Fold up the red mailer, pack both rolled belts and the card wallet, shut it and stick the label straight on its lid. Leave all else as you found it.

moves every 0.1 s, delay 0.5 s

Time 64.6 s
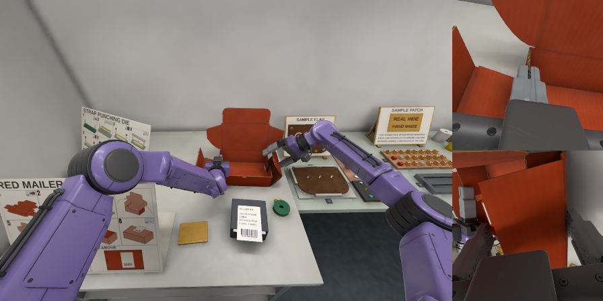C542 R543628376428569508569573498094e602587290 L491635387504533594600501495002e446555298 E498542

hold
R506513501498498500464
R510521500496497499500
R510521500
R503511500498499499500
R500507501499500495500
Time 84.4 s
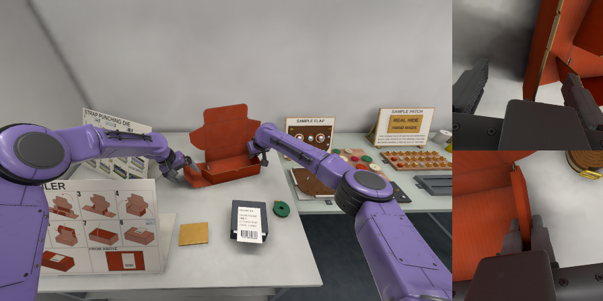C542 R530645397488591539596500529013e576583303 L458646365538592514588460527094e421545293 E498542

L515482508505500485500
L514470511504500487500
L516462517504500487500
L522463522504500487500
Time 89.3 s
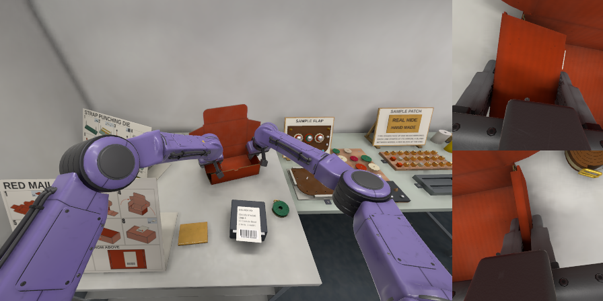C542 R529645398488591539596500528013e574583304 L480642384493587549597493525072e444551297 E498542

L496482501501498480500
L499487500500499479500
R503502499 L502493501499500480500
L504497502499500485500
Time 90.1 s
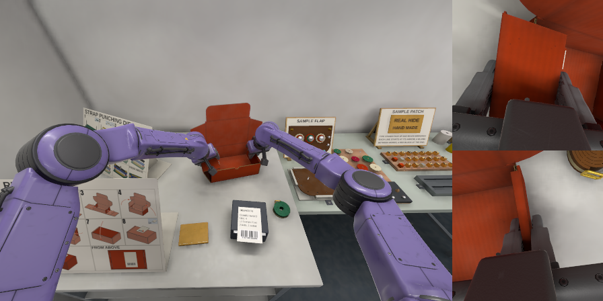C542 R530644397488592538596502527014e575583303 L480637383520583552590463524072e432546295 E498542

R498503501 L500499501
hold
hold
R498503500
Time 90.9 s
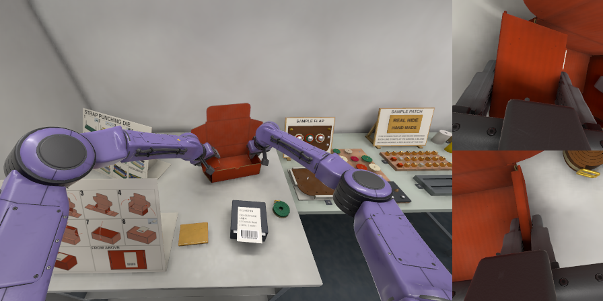C542 R531645398488592538596501528014e575583303 L480637384524582553588459524072e428548295 E498542

L507493502494504490500
L510492503494505489500
L511492504494505490500
L509495503496503493500
L508498503
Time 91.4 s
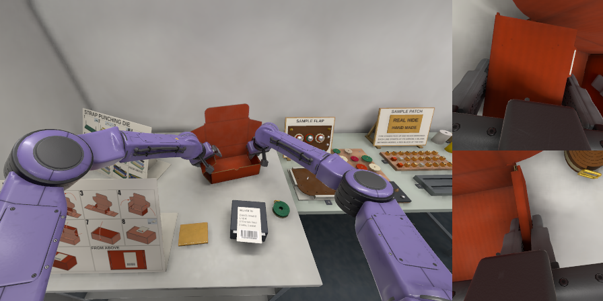C542 R530645397488591540596500528014e576583303 L481636383530583548586455524088e423552296 E498542

L507500502
L506500502500499498496
hold
hold
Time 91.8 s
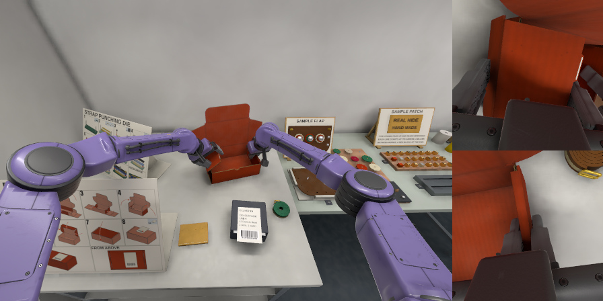C542 R531645397488591539596501528014e576583302 L484634384541582540582447523091e418560297 E498542

hold
hold
hold
Le502498500
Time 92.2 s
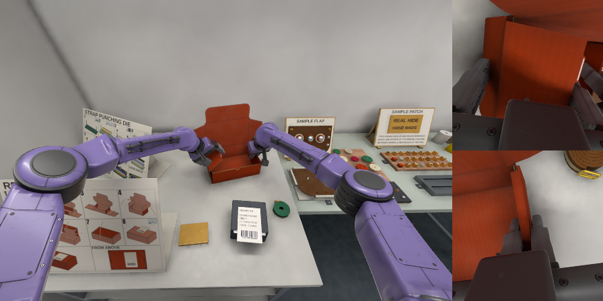C542 R531645398488591539596500528014e576583303 L485634384541582540582448523092e419560297 E498542

Le508491500
Le514484499
Le518481499
L504498501500499498500e519482499
Le518484498
Le519486498
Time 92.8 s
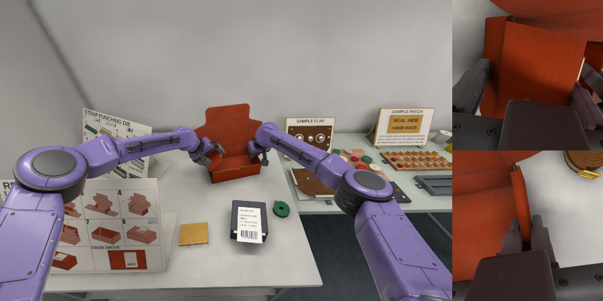C542 R531645398488591539596500528014e576583303 L485634384542582540582447523091e420559297 E498542

Le519488498
Le519489498
Le516491498
L502498503
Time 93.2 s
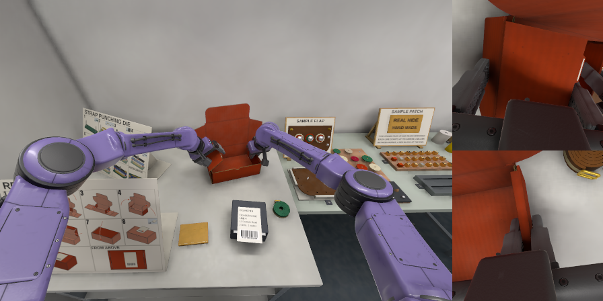C542 R531645397488591539596500528013e576583302 L485634384542582539582447523092e426552296 E498542

hold
hold
L502499502
hold
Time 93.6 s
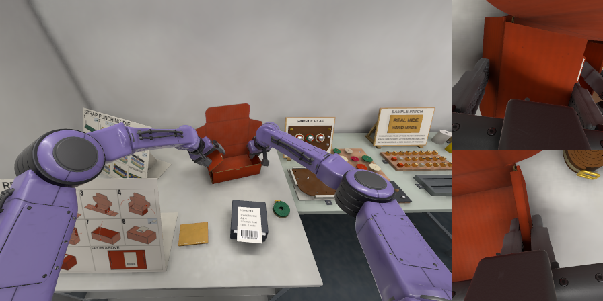C542 R531645397488591539596500529013e576583302 L485634384542582539582447523092e433548296 E498542

L502499502500499498510
L501495501499501494500
L497490500497505488500
L496484500495508482500
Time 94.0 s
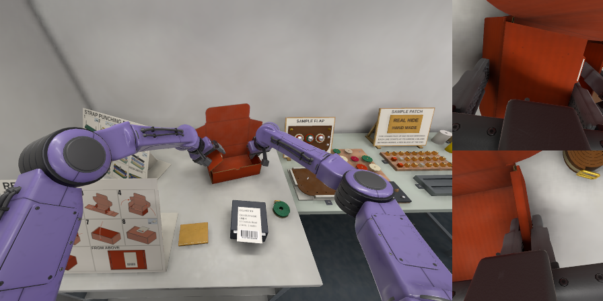C542 R531645398488591539596500528013e576583302 L485634384542582539582447523092e434548296 E498542

L495481501493510479500
L498484502492509480500
L502490502493508481500
L507498502494505485500
L510503502
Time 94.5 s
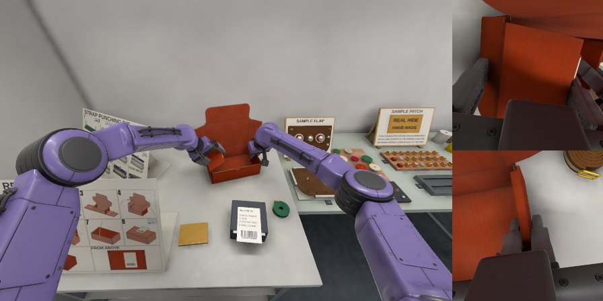C542 R531645397487591539596501528014e575583302 L484633384549579535579442521094e427551296 E498542

L512503502
L511501501
hold
hold
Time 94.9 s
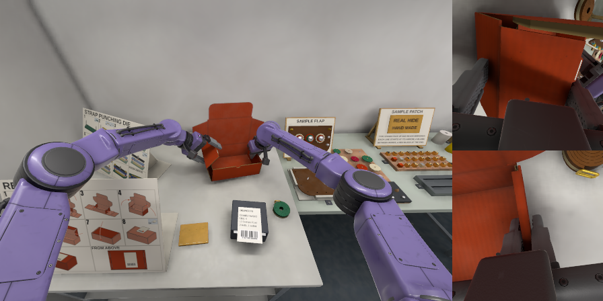C542 R531644397488592537596502528014e575582303 L483629384568570523569429514094e421561298 E498542

hold
hold
L499506497495497501500
L490513494494496506500
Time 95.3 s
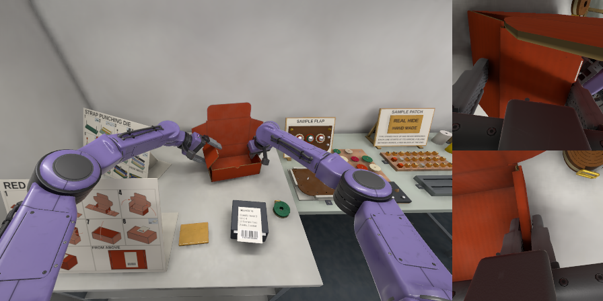C542 R531644398488592538596501528014e575582303 L484630385570569521567427514094e422563298 E498542

L480519491494496507500
L472522489495497506500
L465521488496498504500
L465518488497499504500
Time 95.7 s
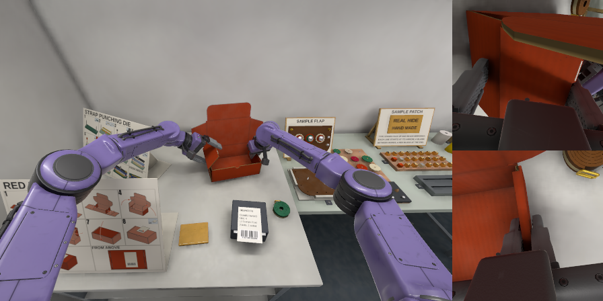C542 R531644398488592538596501528014e576582303 L484630385570568521567427514094e422563298 E498542

R499503501 L474512491498500503500
R500503501
hold
hold
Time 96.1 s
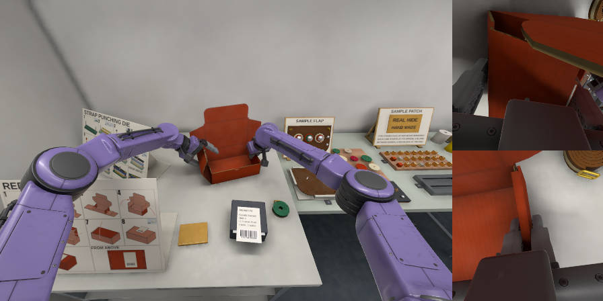C542 R530644398488591540596500529014e576582303 L476636382563575520573434520094e418561297 E498542

hold
hold
hold
L500501502
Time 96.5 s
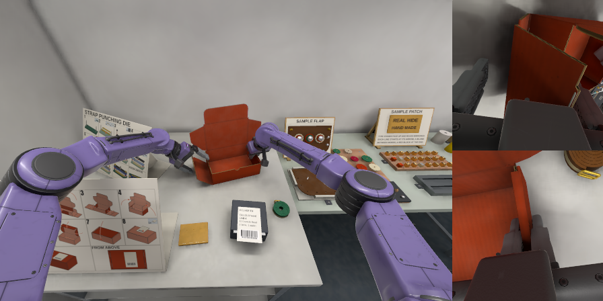C542 R530644398488591540596500529013e576582303 L468640378560578519574437522094e415560296 E498542

hold
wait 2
L506489503501500498500
L513477505501500496500
L519470507502500493500
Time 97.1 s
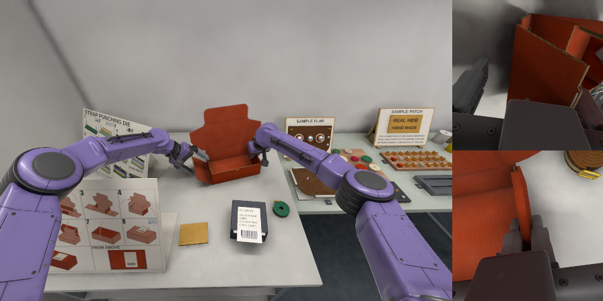C542 R530644398488591540596500529013e576582303 L468640379560578518575437522094e415560296 E498542

L521474507502500492500
L523480508503500490500
L524486508503500490500
L524493508502500492500
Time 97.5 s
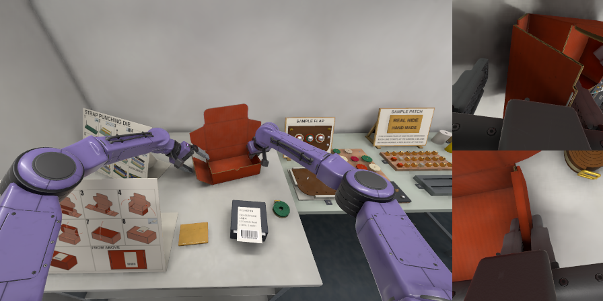C542 R530644398488591540596500529013e576582303 L470636379562576519573435521094e415559296 E498542

L523499508502500494500
L516502505
L508502503
hold
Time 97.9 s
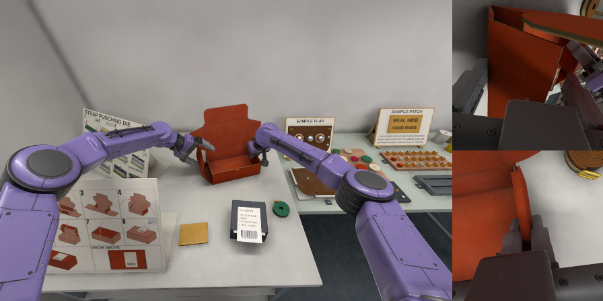C542 R530644398488591540596500529013e576582303 L479628382571567522565426519094e416559296 E498542

L501501501
hold
L502500501
R500503501498500502500 L502495502501500497500
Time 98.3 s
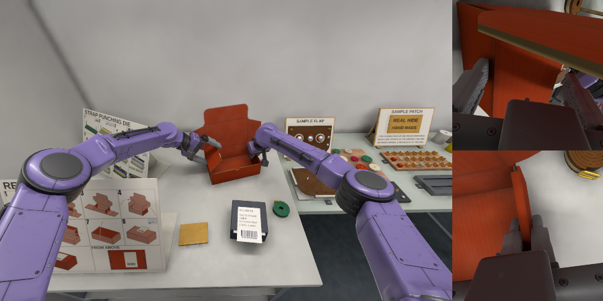C542 R530644398488591540596500529013e576582303 L484628383573565522562424518094e418562297 E498542

R501503501497500505500 L503490502501500494500
R501503501497500506500 L503486502502501492500
R502503501497500506500 L504486502502500492500
R501503501498500504500 L503490502502500494500
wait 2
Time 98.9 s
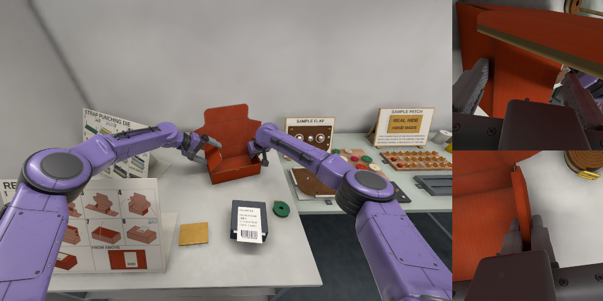C542 R531644398487591540596501529013e577583303 L484627383574564523561423518094e418562297 E498542

hold
hold
Le495508500
Le491513499
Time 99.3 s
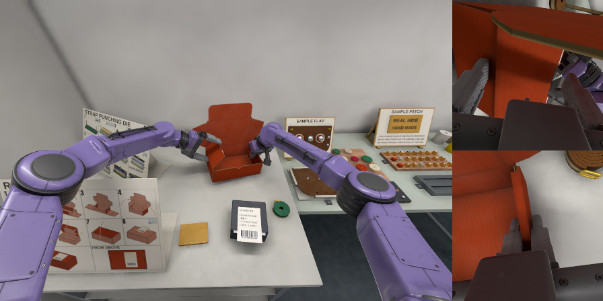C542 R531644398481590538595508529013e578584302 L485622384579557524555418516094e415562297 E498542

Le488520499
Le489521499
Le489523498
Le491524499
Re497500501 L501501501500500499462e492524498
